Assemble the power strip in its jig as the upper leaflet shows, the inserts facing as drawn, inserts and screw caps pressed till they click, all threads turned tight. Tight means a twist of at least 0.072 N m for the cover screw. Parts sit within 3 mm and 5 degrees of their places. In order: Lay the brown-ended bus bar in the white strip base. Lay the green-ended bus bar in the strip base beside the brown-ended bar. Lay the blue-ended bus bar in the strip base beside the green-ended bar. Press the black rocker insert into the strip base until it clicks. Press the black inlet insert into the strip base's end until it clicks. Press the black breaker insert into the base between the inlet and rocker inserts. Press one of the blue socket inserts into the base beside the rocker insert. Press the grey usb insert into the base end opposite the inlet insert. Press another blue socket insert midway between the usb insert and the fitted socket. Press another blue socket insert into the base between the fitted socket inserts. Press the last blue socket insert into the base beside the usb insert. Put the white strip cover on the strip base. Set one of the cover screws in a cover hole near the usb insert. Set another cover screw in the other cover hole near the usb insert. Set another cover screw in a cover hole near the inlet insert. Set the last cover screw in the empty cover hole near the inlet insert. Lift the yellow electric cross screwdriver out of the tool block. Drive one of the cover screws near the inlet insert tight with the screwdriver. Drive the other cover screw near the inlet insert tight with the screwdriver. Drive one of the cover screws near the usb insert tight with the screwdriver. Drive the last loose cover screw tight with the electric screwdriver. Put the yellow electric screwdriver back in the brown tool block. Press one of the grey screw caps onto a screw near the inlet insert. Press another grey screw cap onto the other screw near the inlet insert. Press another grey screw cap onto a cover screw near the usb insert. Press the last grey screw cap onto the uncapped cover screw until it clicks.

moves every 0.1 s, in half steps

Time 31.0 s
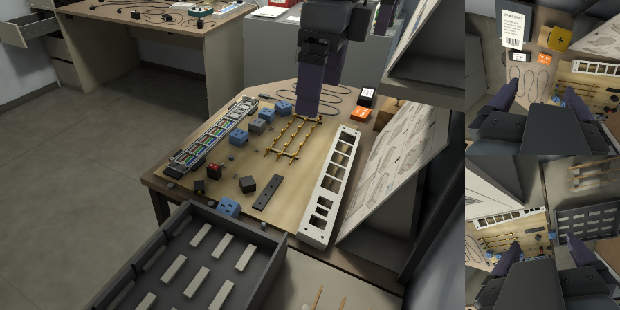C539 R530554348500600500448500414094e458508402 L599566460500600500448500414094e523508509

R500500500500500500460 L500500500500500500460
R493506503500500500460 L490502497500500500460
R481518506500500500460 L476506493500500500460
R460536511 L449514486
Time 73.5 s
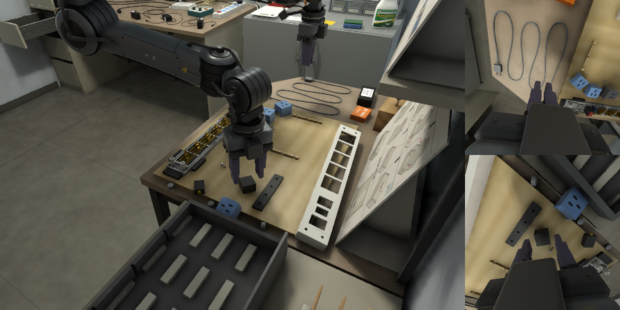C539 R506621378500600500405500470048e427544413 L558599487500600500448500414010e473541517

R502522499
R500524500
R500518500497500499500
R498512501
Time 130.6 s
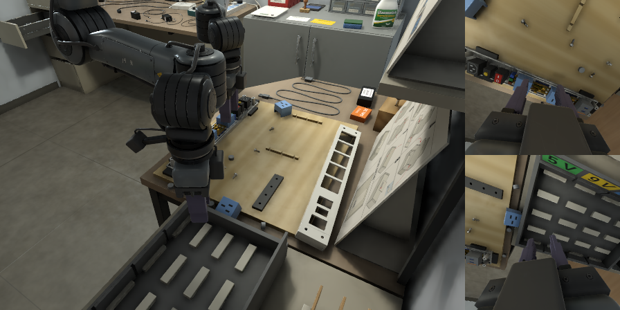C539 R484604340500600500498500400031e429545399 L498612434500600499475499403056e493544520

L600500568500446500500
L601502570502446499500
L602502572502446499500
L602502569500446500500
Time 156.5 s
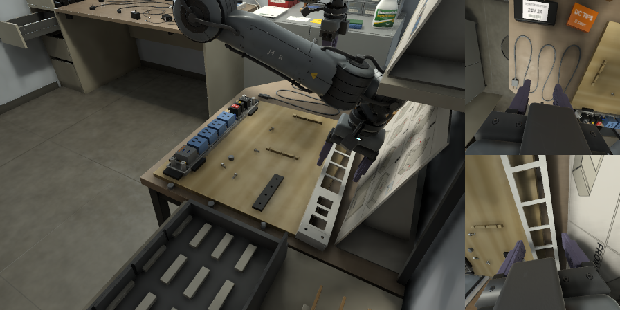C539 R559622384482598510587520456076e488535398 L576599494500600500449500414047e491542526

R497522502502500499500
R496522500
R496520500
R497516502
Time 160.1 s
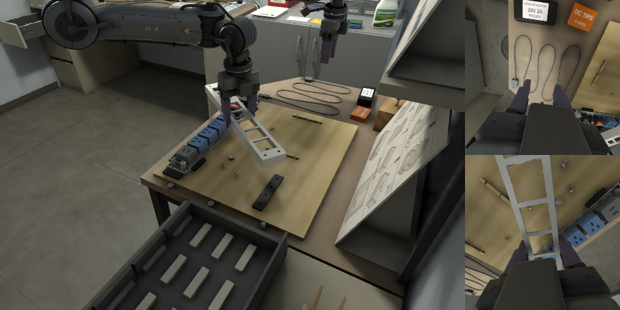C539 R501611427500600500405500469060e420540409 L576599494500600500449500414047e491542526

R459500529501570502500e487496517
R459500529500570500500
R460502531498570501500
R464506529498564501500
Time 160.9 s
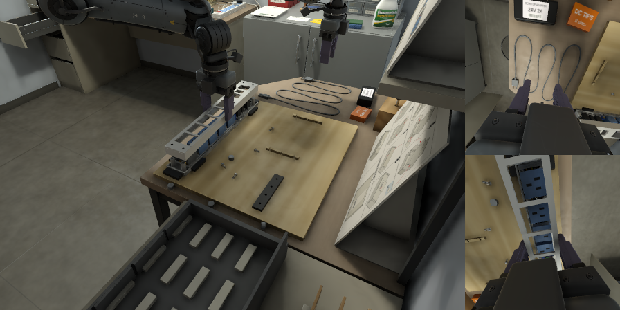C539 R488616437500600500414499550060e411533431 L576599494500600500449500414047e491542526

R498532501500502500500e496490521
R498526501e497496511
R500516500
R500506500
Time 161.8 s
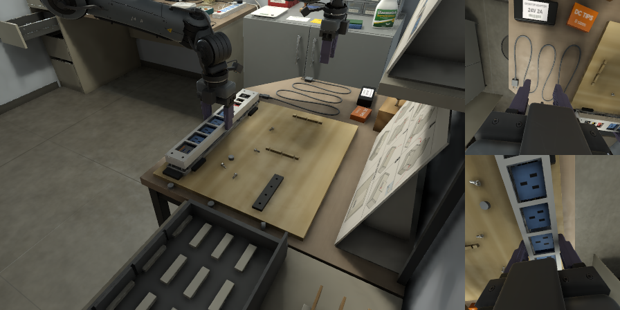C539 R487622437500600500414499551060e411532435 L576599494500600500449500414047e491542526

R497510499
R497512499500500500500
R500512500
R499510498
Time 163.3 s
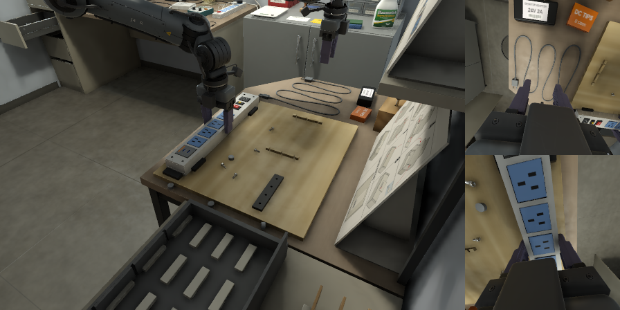C539 R487625436500600500414500552060e411531437 L576599494500600500449500414047e491542526

hold
hold
hold
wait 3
R500498500
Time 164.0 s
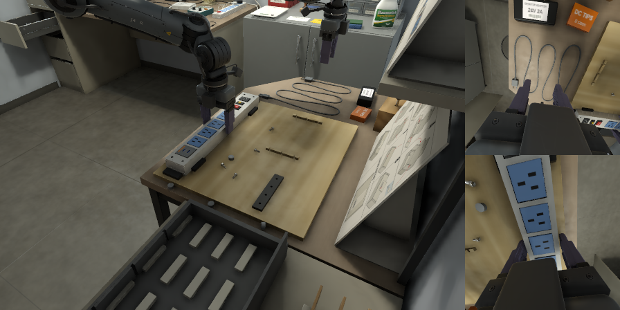C539 R487625436500600500414500552067e411531437 L576599494500600500449500414047e491542526

R500492500
R500480500
R501464497
R501454495500494500500
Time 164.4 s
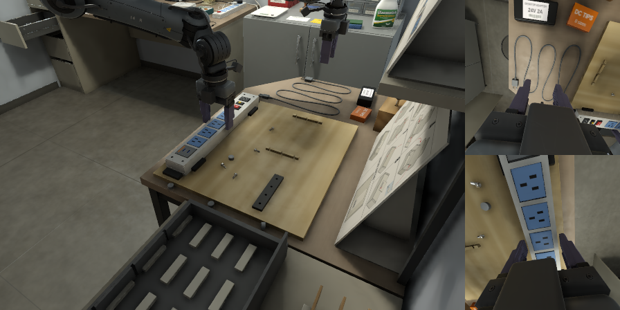C539 R487620436500600500414500552067e410531435 L576599494500600500449500414047e491542526

R502454492500484500500
R505464485500470500460
R507480477500454500460
R509492469498442501460
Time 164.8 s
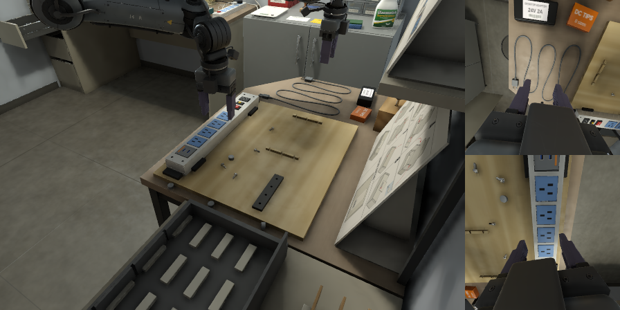C539 R488612433501600500405501531067e410534422 L576599494500600500449500414047e491542526

R510498466498434501500
R511498463500432500500
R510498466503432501469
R508500467503432501500
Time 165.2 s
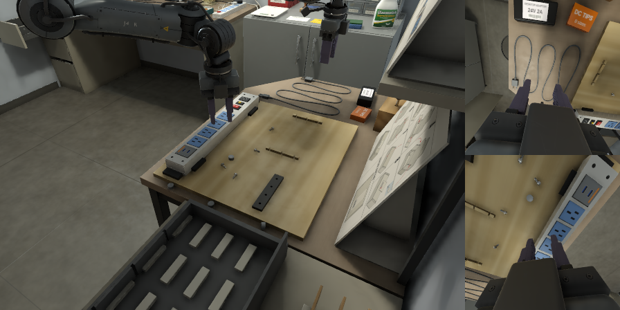C539 R490612425500600500402500480027e409535412 L576599494500600500449500414047e491542526

R510500466500432500500
R512500465499432498500
R511500463500432500500
R510500466500432500500
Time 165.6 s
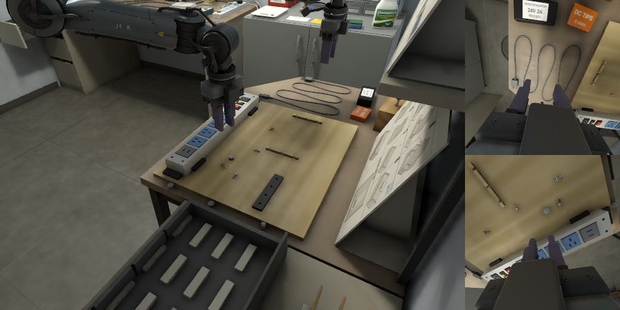C539 R493612418500600500425500433025e407534411 L576599494500600500449500414047e491542526

R510500466502432499500
R512500465502432499500
R510500466500432500500
R511500463500432500500
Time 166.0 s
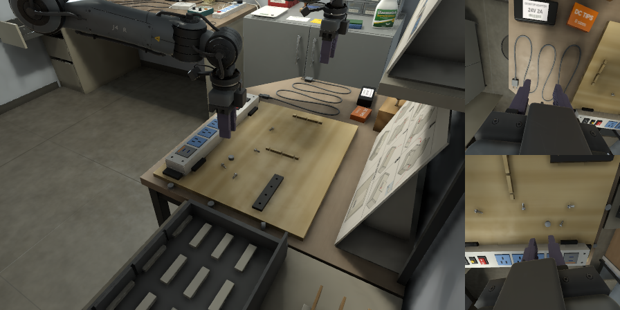C539 R495612410500600500469500405025e408534415 L576599494500600500449500414047e491542526

R511500463500432500500
R510500466500432500500
R510500466500430500500
R512500465500430500500
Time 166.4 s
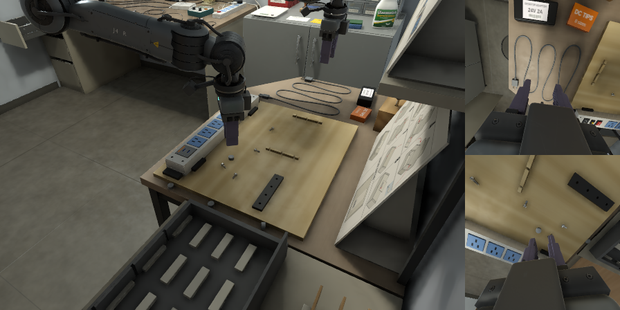C539 R497612402500600500522500402025e411535418 L576599494500600500449500414047e491542526

R512500465500432500500
R512500465500434500500
R510502466500436500500
R508508470500442500500
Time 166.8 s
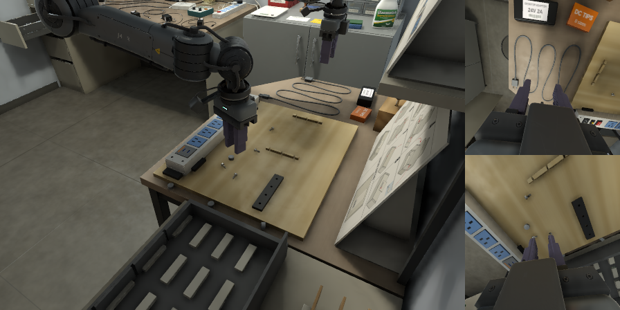C539 R500612395500600500567500426025e417538419 L576599494500600500449500414047e491542526

R506520475500454500500
R505530485500470500500
R502536492500484500500
R501536497
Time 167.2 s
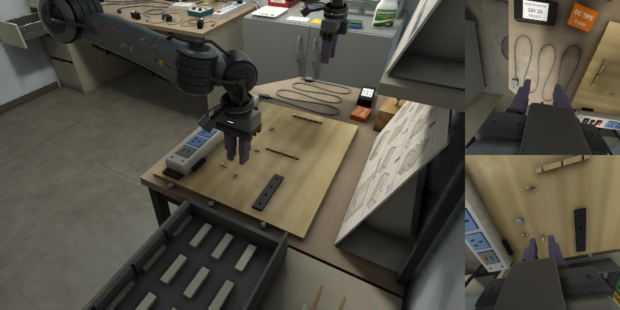C539 R501618391500600500584500445025e419539413 L576599494500600500449500414047e491542526

R500526500
R500516500
hold
hold
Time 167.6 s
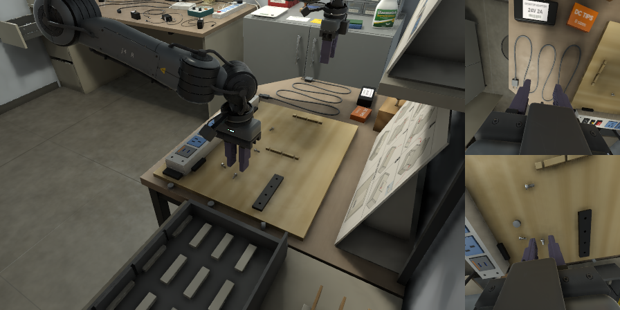C539 R501622391499600500584500445025e419539410 L576599494500600500449500414047e491542526

hold
R502504503
R501508506
R501514506
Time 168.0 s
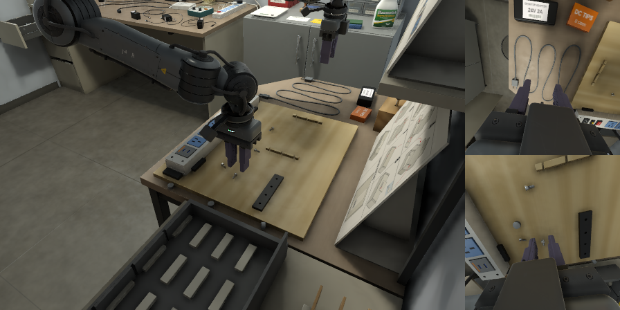C539 R501623391500600500584500445025e419539409 L576599494500600500449500414047e491542526

R502518503501500497500
R503520501
R500522500
R500516500
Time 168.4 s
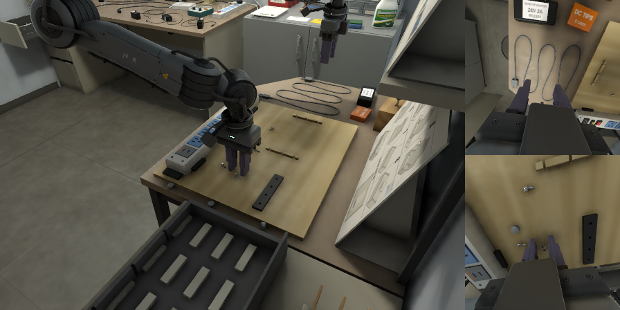C539 R501628392501600500584500445025e420539406 L576599494500600500449500414047e491542526

R498510501500500500475
hold
hold
hold
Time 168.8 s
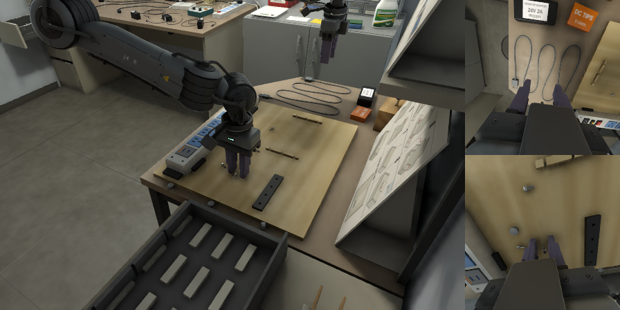C539 R501629392501600500584500445025e420539405 L576599494500600500449500414047e491542526

R500500500
hold
hold
hold
hold
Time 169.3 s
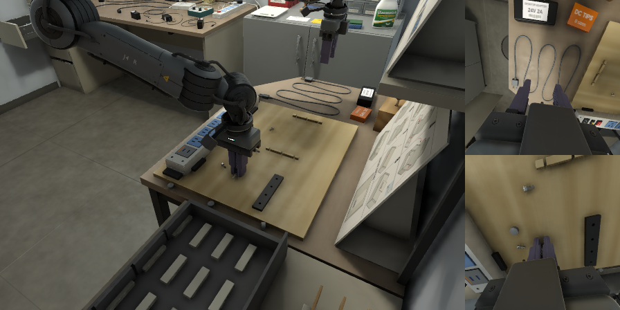C539 R501629392501600500584500445008e420539405 L576599494500600500449500414047e491542526

Re503498475
Re506496452
R502500499e508496446
Re511494449
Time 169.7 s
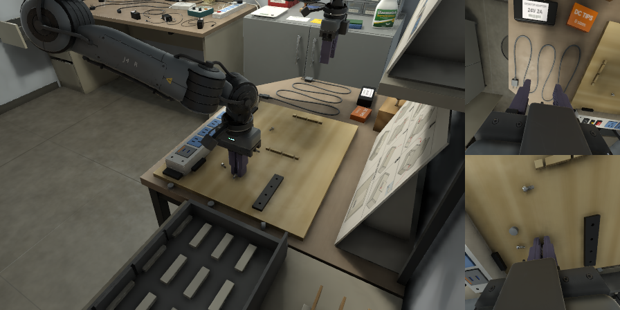C539 R501629392501600500584499445008e421539397 L576599494500600500449500414047e491542526

Re515492447
Re515490444
Re519490442
Re522486443
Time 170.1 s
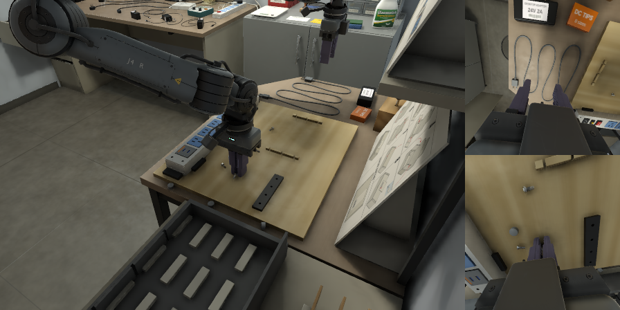C539 R501629392501600500584499445008e424536384 L576599494500600500449500414047e491542526

Re524484443
Re526482442
Re530482445
Re531480446
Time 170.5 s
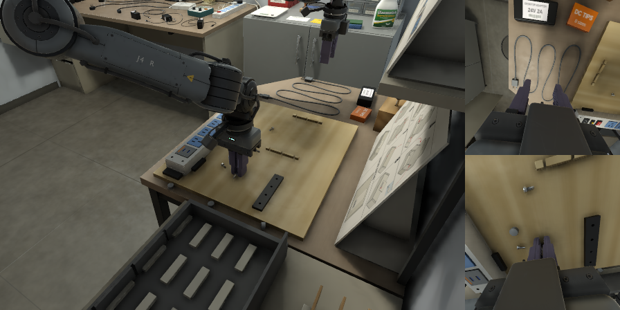C539 R501629392501600500584499445008e429532372 L576599494500600500449500414047e491542526

Re535478449
Re537476452
R500498500e531480463
R499492498e515488479
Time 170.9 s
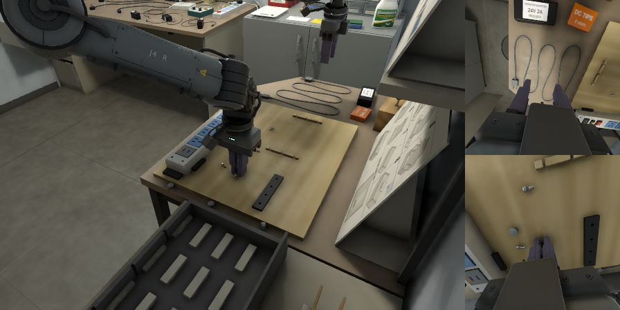C539 R501629392501600500584500445008e436528361 L576599494500600500449500414047e491542526

R500482500
R498470501
R498462501502502499500
R495460503505510497500
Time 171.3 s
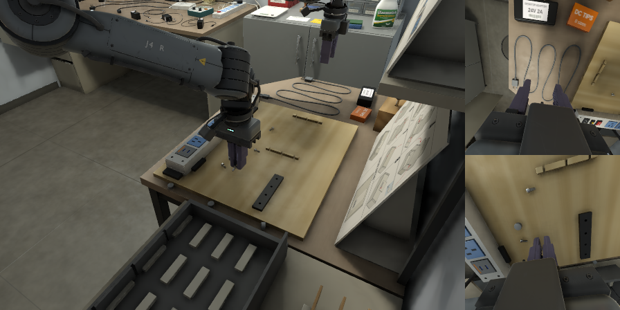C539 R501622392502600501583499444008e435526359 L576599494500600500449500414047e491542526

R487464505510522494500
R477474509517536485500
R471484510522548478500
R467488511523556472500
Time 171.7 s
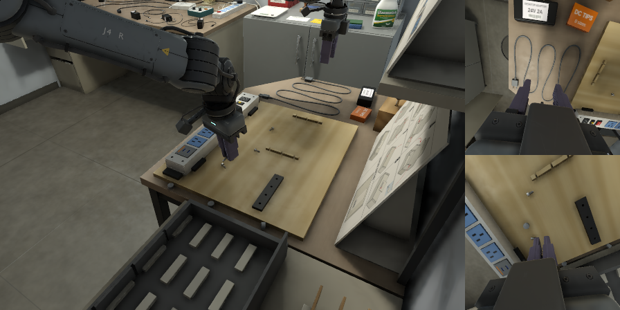C539 R496616394515598512562500422008e422519357 L576599494500600500449500414047e491542526

R467488508521558469500
R468486505517560466500
R470486504513560464500
R468486501509560460500
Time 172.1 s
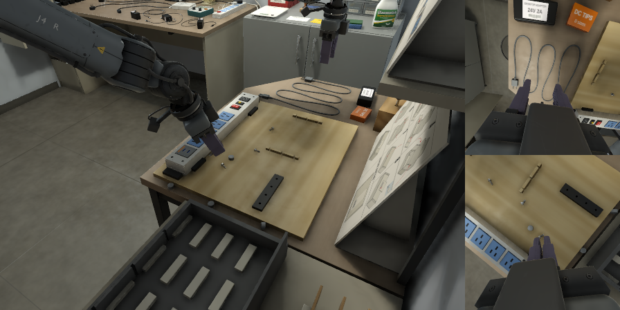C539 R489613396545589511522501402008e404508358 L576599494500600500449500414047e491542526

R466486497504560460500
R463484497498562462500
R464484494493562462500
R459486494491562461500
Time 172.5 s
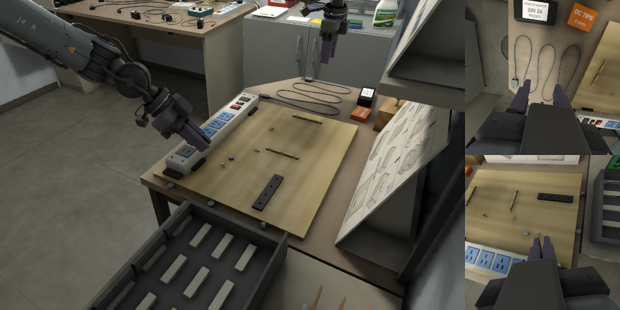C539 R481610395567572484477501403008e391507372 L576599494500600500449500414047e491542526

R457486491486562464500
R455484492482562466500
R456486493480558470500
R460492496481548476500
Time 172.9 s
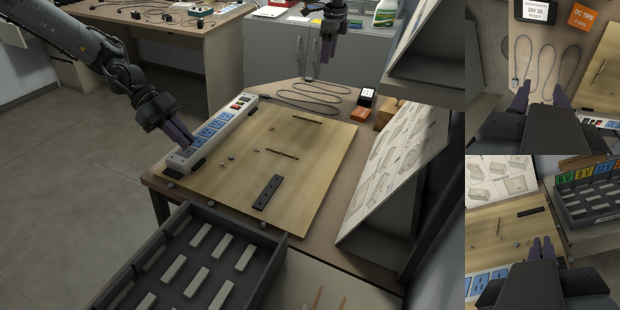C539 R472607393568551447438501422008e385514399 L576599494500600500449500414047e491542526

R470498497485534486500
R483502499490520492500
R493504500495510496500
R497504499
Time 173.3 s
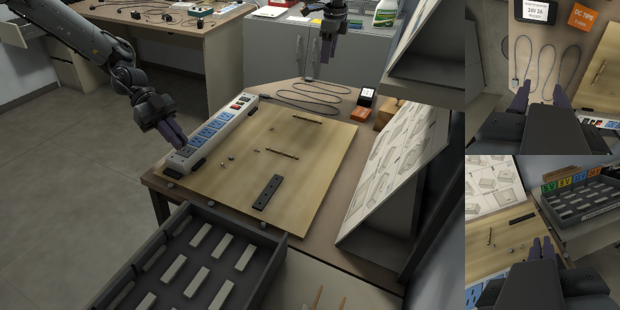C539 R469607393563544435428500431008e388518412 L576599494500600500449500414047e491542526

hold
hold
hold
R500510500
R501518497
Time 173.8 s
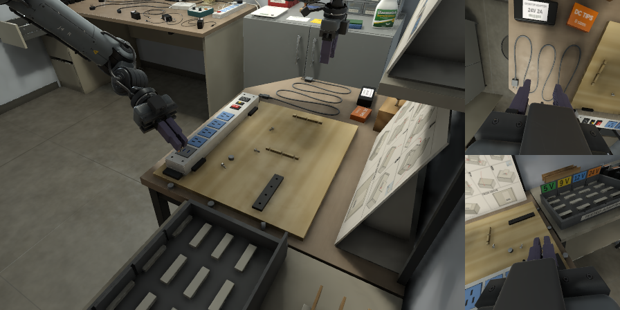C539 R469607393562544435428500431008e388519413 L576599494500600500449500414047e491542526

R501522497
R501520497
R502518499
R501514502
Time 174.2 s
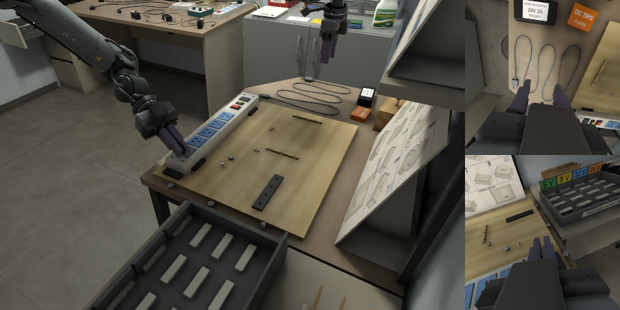C539 R469612392563544435428500431008e390521414 L576599494500600500449500414047e491542526

R499510503
R498508501
R500506500
R502504499
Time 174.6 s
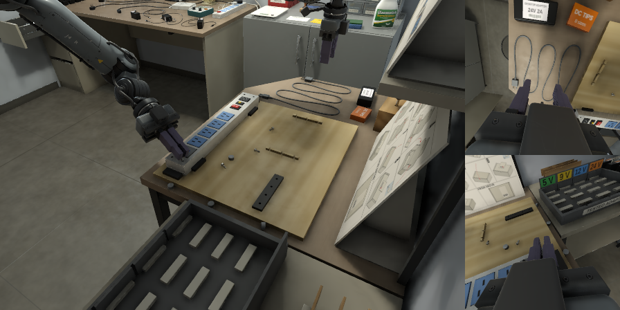C539 R469614392562544435428500431008e391522415 L576599494500600500449500414047e491542526

R502504499
hold
R502502499
R501502497
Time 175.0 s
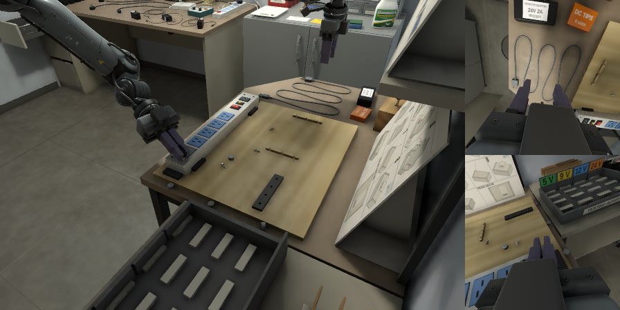C539 R469615392562544435428500431008e392522415 L576599494500600500449500414047e491542526

R501502497
R500504500
R500506500
R500506500
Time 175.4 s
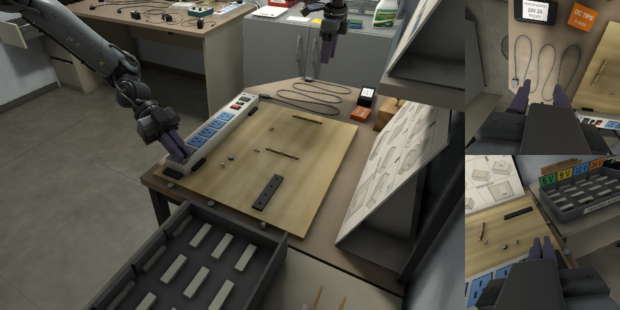C539 R469616392563544435428500431008e392523415 L576599494500600500449500414047e491542526

R498506501
R500506500
hold
R500504500
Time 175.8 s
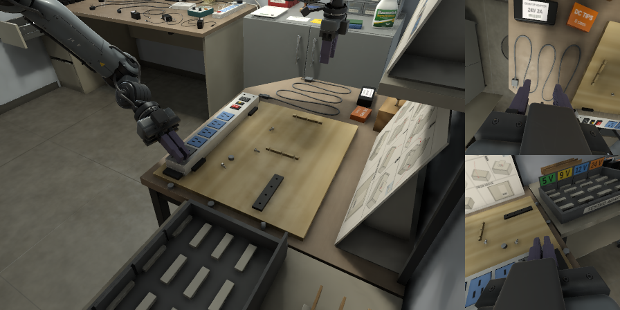C539 R469616392563543435428500431008e393523416 L576599494500600500449500414047e491542526

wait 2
R498504501501500502508
R497504502
R496502505
R494502506
R495500503500502500508
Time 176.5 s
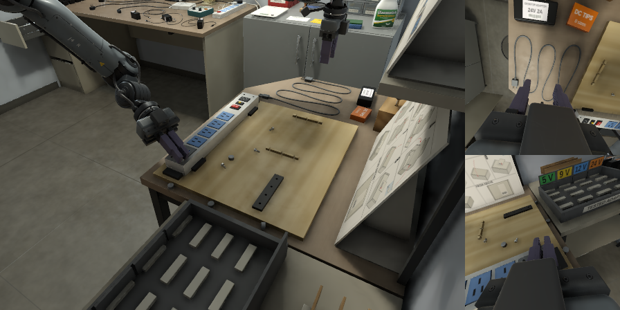C539 R468617393562544435428500431009e393523416 L576599494500600500449500414047e491542526

R498500504500500500510
R498500504500500500505
R498498501e500500493
R500490500
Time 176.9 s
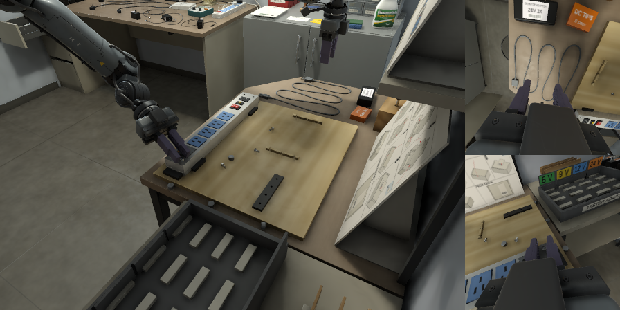C539 R468617393562544435428500431017e393523416 L576599494500600500449500414047e491542526

R502482499500498500508
R503472501502492503500
R507468503503484505500
R513476506508468509500
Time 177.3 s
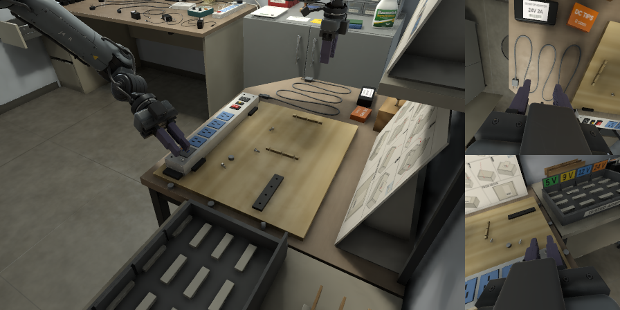C539 R469611394565546439432499427025e388519410 L576599494500600500449500414047e491542526

R521488511511452514500
R523498512510440517500
R525506515511434522500
R522510517507432524500
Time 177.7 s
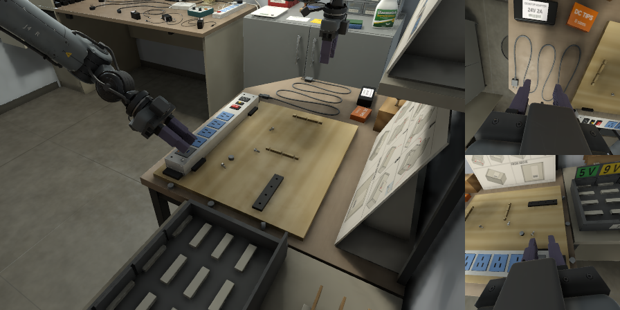C539 R473610397576559474468499405025e386510384 L576599494500600500449500414047e491542526

R519510516505430525500
R516510516504430526500
R516510511499430526500
R514510512495430526500
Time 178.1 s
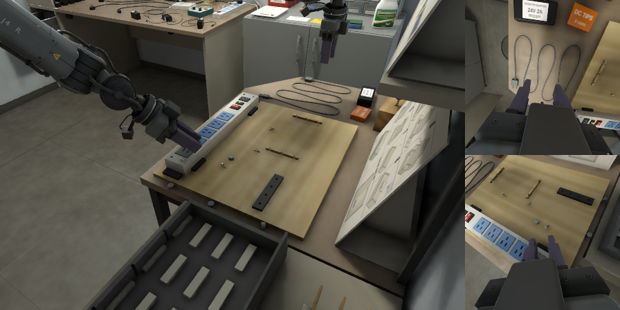C539 R477612400567573513519499402025e395502361 L576599494500600500449500414047e491542526

R512510512491432524500
R510508508488432523500
R510508505487430522500
R511508503485430521500
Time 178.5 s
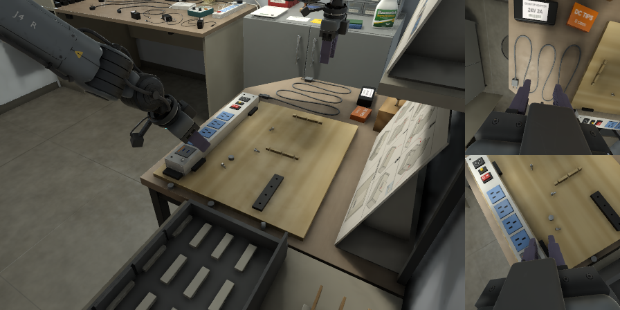C539 R479614402540585534565499424025e405501352 L576599494500600500449500414047e491542526

R513508502481432519500
R514506501479432515500
R513508499477430512500
R515508498476430510500
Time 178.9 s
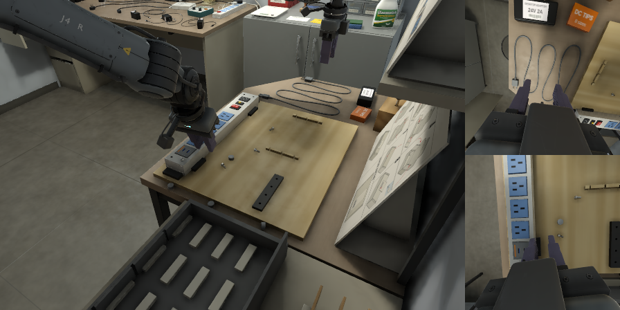C539 R482616402513594533594499467025e416509350 L576599494500600500449500414047e491542526

R517506497475432505500
R520506495475432501500
R520506495474432499500
R521506497475434497500e554524505
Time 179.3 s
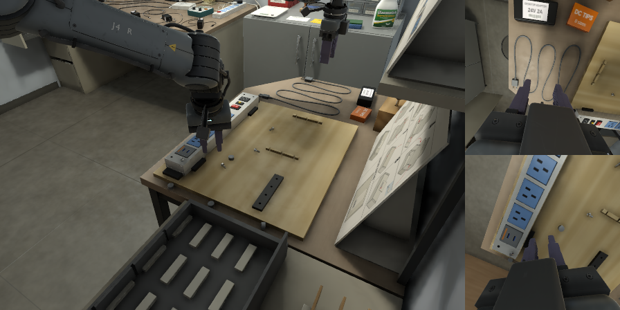C539 R485617402498599516598499519025e429517351 L576599494500600500449500414047e491542526

R520508495477438493500
R517514494481448492500
R512518497487462494500
R507518500493478497500
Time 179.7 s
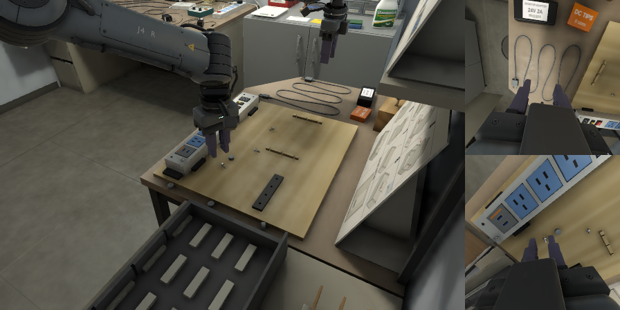C539 R489620401499600502583500555025e436519352 L576599494500600500449500414047e491542526

R503514501496492498500
R502508499
R500502500500500500500
hold
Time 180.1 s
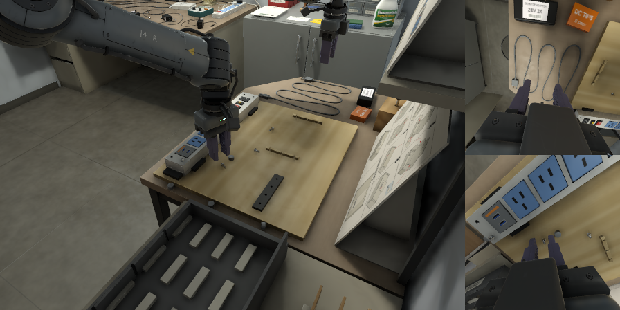C539 R489622401500600500581500559025e436520353 L576599494500600500449500414047e491542526

hold
R500506500
R498514501500498500500
R499524503
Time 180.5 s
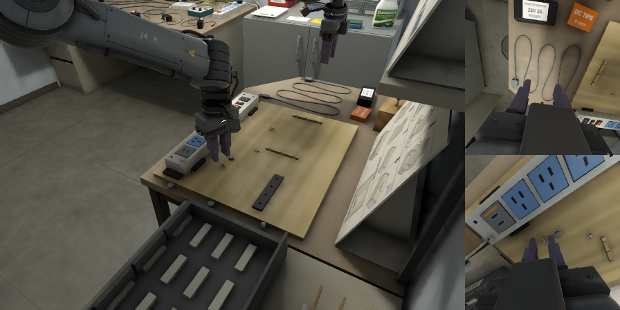C539 R489623401500600500581500559025e436520353 L576599494500600500449500414047e491542526

R499528503500498500500
R499522503
R500512500500500500475
R500506500
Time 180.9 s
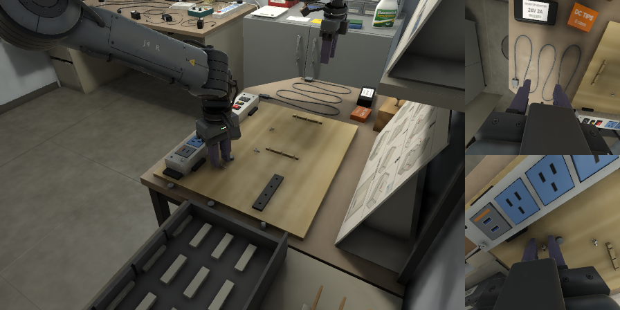C539 R489628401500600500580500560025e437522354 L576599494500600500449500414047e491542526

R500502500
hold
hold
hold
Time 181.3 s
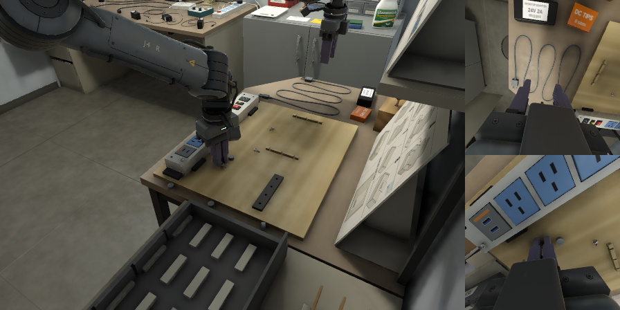C539 R489628401500600500580500560008e437522354 L576599494500600500449500414047e491542526

hold
R500494500
R500484500
R499472498
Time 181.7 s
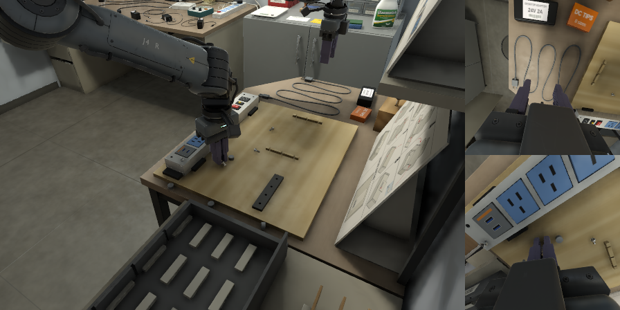C539 R489626401500600500580500560008e437521354 L576599494500600500449500414047e491542526

R499462498502502499500
R494460501505510504500
R487464501510522508500
R479474503517538509500
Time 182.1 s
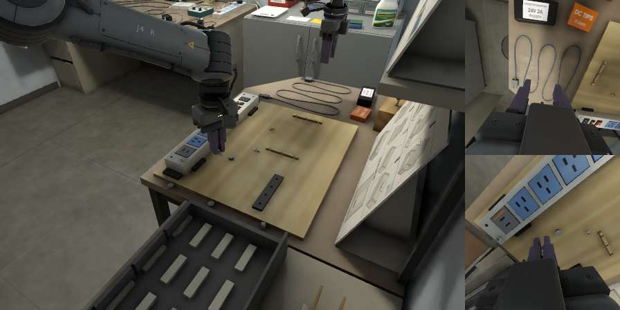C539 R487617401497600506587499549008e435519352 L576599494500600500449500414047e491542526

R470482504523550512500
R466488506529558510500
R469490507532564507500
R469490507533566504500
